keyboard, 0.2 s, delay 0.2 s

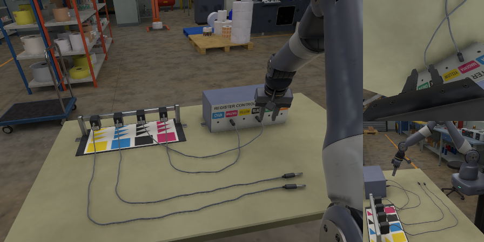R 290 442 727, 4 95 31, -99 -1 16, 32. Base. Camera 545, -3 52 85, 100 5 0

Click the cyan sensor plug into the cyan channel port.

> d2 s27 e8
